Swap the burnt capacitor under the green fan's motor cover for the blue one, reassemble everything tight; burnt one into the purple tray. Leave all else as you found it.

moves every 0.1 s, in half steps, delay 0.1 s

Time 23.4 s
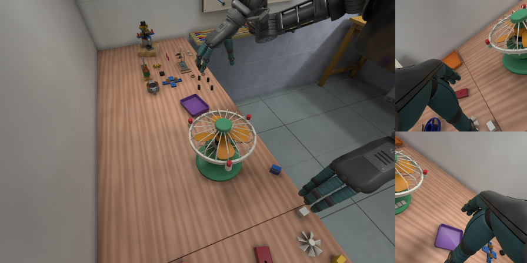C550 R515586399499600500406500465096t515488623i521606624m504606625r487607622e575585475 L568592290501600500594499535096t515512623i521394624m504394625r487393622e661590266

hold
R500498500 L500498500
R500490500e500488500 L500490500e500488500
R500476500e500476500 L500476500e500476500
R500464500e500464500 L500464500e500464500
R500456500e498458499 L500456500e498458499
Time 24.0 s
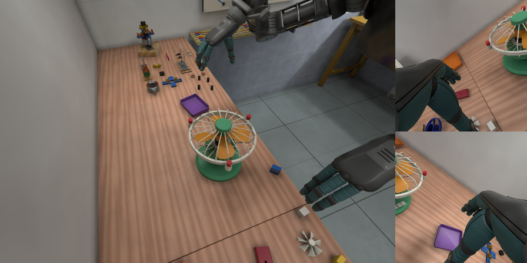C550 R515583399499600500406500465096t515488623i521606624m504606625r487607622e575583475 L568589290501600500594499535096t515512623i521394624m504394625r487393622e661587266

R500448500e497454496 L500448500e496454500
R500448500e497454496 L500448500e496454500
R500454500e498456499 L500454500e497456501
R500458500e500458500 L500458500e500458500
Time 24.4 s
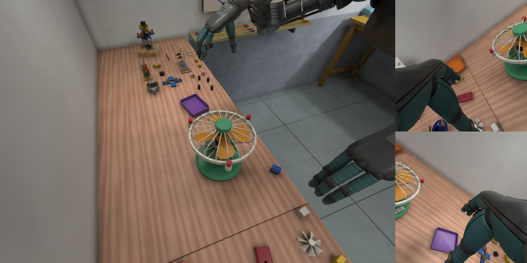C550 R515573399499600500406500465096t515488623i521606624m504606625r487607622e574574474 L568579290501600500594499535096t515512623i521394624m504394625r487393622e660578266

R500458500e500456500 L500458500e500458500
R500458500e500456500 L500458500e502458501
R500458500e500456500 L500458500e500456500
R500456500e500456500 L500456500e500456500
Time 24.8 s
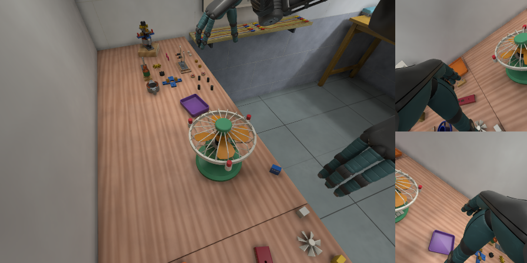C550 R515563399500600500406500465096t515488623i521606624m504606625r487607622e574563474 L568569290501600500594499535096t515512623i521394624m504394625r487393622e660567266

R500456500e500456500 L500456500e500456500
R500458500e500458500 L498458499e502456501
R500456500e500456500 L500456500e500456500
R500456500e500456500 L500456500e500456500
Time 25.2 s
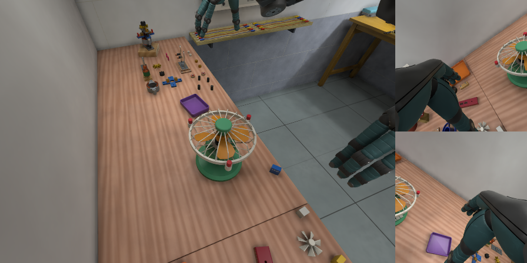C550 R515554399499600500406500465096t515488623i521606624m504606625r487607622e574554474 L567560290501600500594499535096t515512623i521394624m504394625r487393622e660558266

R500458500e500456500 L500458500e500456500
R500460500e500458500 L500460500e500458500
R500460500e500458500 L500460500e500458500
R500458500e500458500 L500456500e500458500
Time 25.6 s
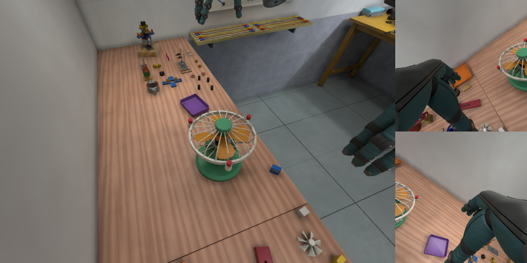C550 R515545399499600500406500465096t515488623i521606624m504606625r487607622e574545474 L568552290501600500594499535096t515512623i521394624m504394625r487393622e660550266

R500458500e500458500 L500458500e500458500
R500464500e502460501 L500464500e504460500
R500474500e505466503 L500474500e506466501
R500486500e504480502 Le506480501
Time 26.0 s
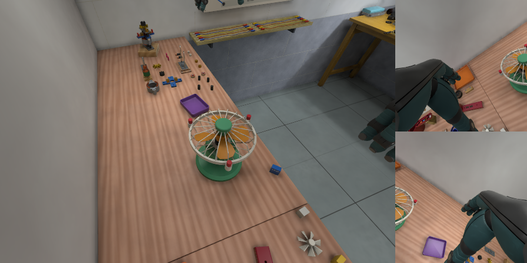C550 R515538399499600500406500465096t515488623i521606624m504606625r487607622e574538475 L567544290501600500594499535096t515512623i521394624m504394625r487393622e660543266

hold
hold
L500496500
hold
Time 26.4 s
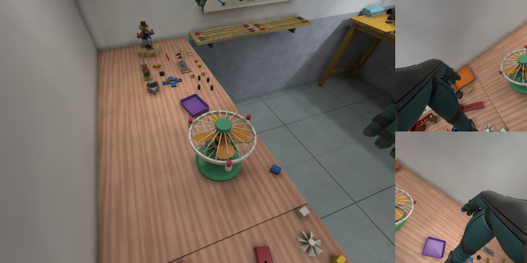C550 R515536399499600500406500465096t515488623i521606624m504606625r487607622e575536475 L568543290501600500594499535096t515512623i521394624m504394625r487393622e661541267

hold
R517512502500490500500 L512510504500510500500
R542530506500474500500 L528524510500526500500
R573554511500456500500 L551542519500542500500
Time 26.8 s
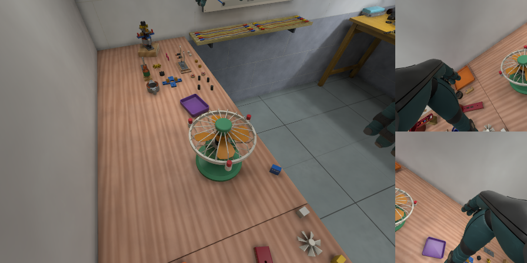C550 R515537399499600500407499463096t515488623i521606624m504606625r487607622e575536476 L568543290501600500595499533096t515512623i521394624m504394625r487393622e662541266

R595570513498444499500 L566556525500556500500
R607578515499436497500 L573564529500564500500
R612580515499434497500 L576566528500568500500
R610578514500434500500 L574564527500566500500
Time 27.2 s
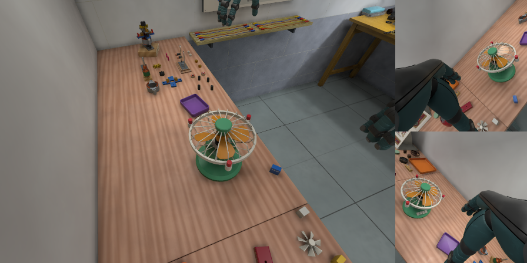C550 R536552402499600500431500428096t515488623i521606624m504606625r487607622e592541495 L582555296501600500600499490096t515512623i521394624m504394625r488393622e687539262

R605576514498436499500 L570562525500564500500
R590564513499444497500 L561552522502554501500
R570550509499458497500 L545540517502542501500
R540530505500474500500 L528524512500526500500
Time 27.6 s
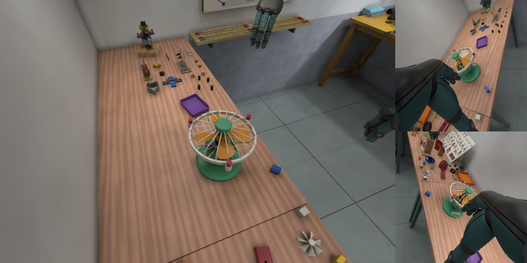C550 R555565404500600500463500407096t515488623i521606624m504606625r487607622e601538505 L595566301500600500588500453096t515512623i521394624m504394625r487393622e699534261

R517514502500488500500 L512512504500512500500
hold
hold
hold
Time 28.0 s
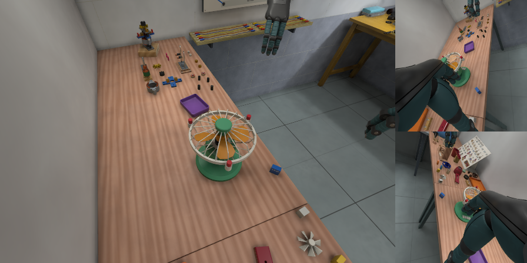C550 R560569405499600500475500403096t515488623i521606624m504606625r487607622e604537508 L598569302500600500582501443096t515512623i521394624m504394625r487393622e702533261

B503500500
B513500500
R498498499 B526500500
B539500500
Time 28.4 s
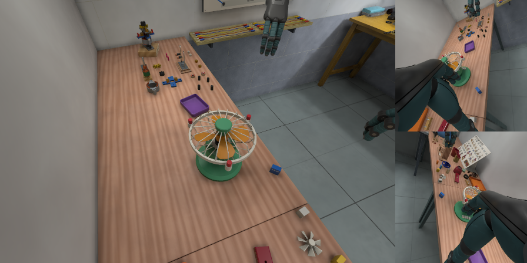C550 R558570404500600500475500403096t515488623i521606624m504606625r487607622e602537507 L596570301500600500582500443096t515512623i521394624m504394625r487393622e700533260

B550500501
B559500501
B564500501
B567500500
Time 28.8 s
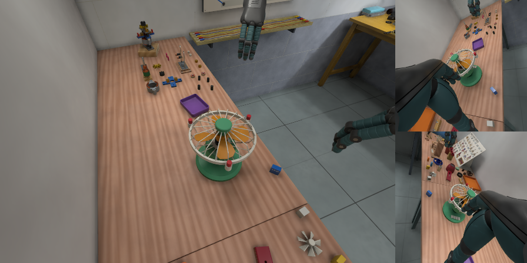C550 R537569396500600500475500403096t515488623i521606624m504606625r487607622e584537500 L576569293500600500582500443096t515512623i521394624m504394625r487393622e682533253

B567500500
B565500501
B559500501
L502500501 B551500501
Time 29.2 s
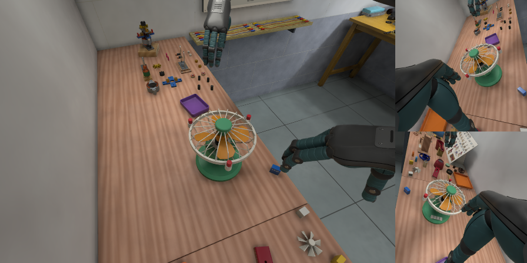C550 R511569386500600500475500403096t515488623i521606624m504606625r487607622e558537491 L550569284500600500583500444096t515512623i521394624m504394625r487393622e657533244

B541500500
B529500500
B516500500
hold
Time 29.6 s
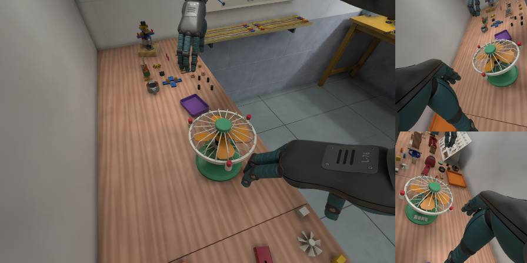C550 R496569381500600500475500403096t515488623i521606624m504606625r487607622e540537484 L535569278500600500583500444096t515512623i521394624m504394625r487393622e639533237

hold
hold
hold
hold
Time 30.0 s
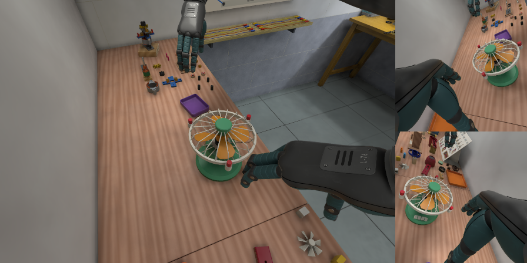C550 R497569381500600500475500403096t515488623i521606624m504606625r487607622e540537484 L535569278500600500583500444096t515512623i521394624m504394625r487393622e639533237

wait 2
Rm500499500
Ri498500500m500485500r500492501
Ri496500500m500453485r500462496
Ri495500500m501444465r502437471
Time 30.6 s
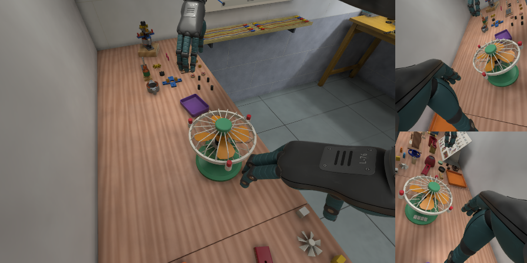C550 R497569381500600500475500403096t515488623i520606624m504598625r488602622e540537484 L535569278500600500583500444096t515512623i521394624m504394625r487393622e639533237

Rm502456453r502445450
Ri498500500m502481463r503471453
Rr501494471
Rr500500490
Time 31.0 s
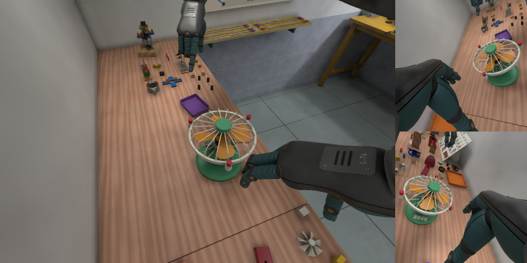C550 R497569381500600500475500403072t515488623i516604624m506545581r490540578e540537484 L535569278500600500583500444096t515512623i521394624m504394625r487393622e639533237

Rr500501495
Rm500500499 Lm500501500
Li498500500m500515500r500508501
Li496500500m500547485r500538496
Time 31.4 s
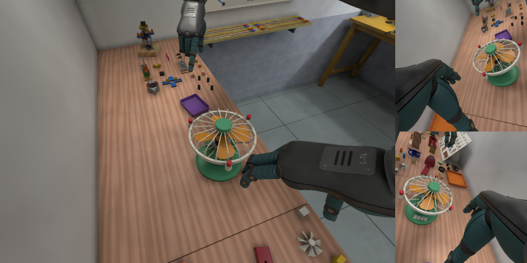C550 R497569381500600500475500403072t515488623i516605624m506544575r490541566e540537484 L535569278500600500583500444096t515512623i521394624m504394625r487393622e639533237

Li495500500m501556465r502563471
Lm502543453r502555450
Li498500500m502519463r503530453
Lr501506471
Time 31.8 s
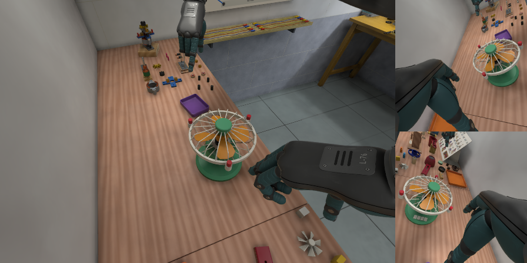C550 R497569381500600500475500403072t515488623i516605624m506544574r490541566e540537484 L535569278500600500583500444072t515512623i516396624m505454586r489459585e639533237

Lr500500490
Lr500499495
R498508486500502500500t500511501i499489501 L495504513500494500500t500489501i500511501m500500499
R495520461500506500500t500512501 L490510537500486500500
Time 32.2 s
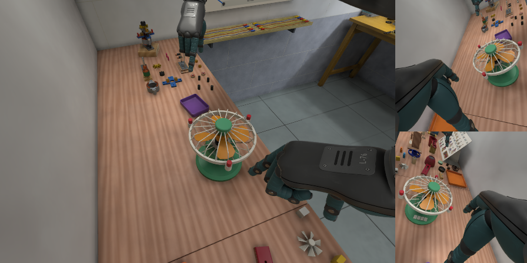C550 R497569381500600500475500403072t515488623i516605624m506544574r490541566e540537484 L535569278500600500583500444072t515512623i516395624m506457575r490460567e639533237

R493536435500512500500t500513501i500487501 L481518567500474500500t500486501i500513501
R491546412502516501500t500512500i500487500 L475524591500464500500t500488500i500513500
R492554401502516501500t500513500i500487500 L472526607500458500500t500487500i499513500
R490554398501516503500t500513500i500488500 L469526612500456500500t500487500i500512500
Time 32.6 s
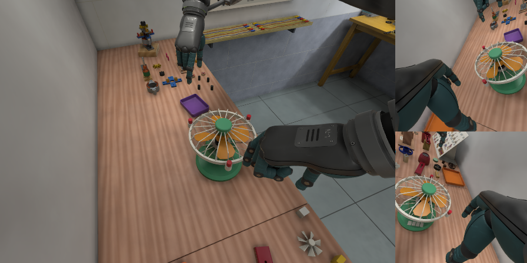C550 R495576369500600500468500405050t515502624i515590625m506544574r490541566e536547473 L532573290500600500591500458049t515497624i516410625m506456574r490460566e633543242

R491554412499516502500t500512500i500488500 L465528615500456500500t500488500i500512500e423602600
R495554432500512500500t500510500i500488500 L467528616500456500500t500489500i500512500
R496542460500508500500t500509500i500489500 L469528612500456500500t500491500i500512500
R498522483t500509500i500495500 L471526604500458500500t500491500i500512500
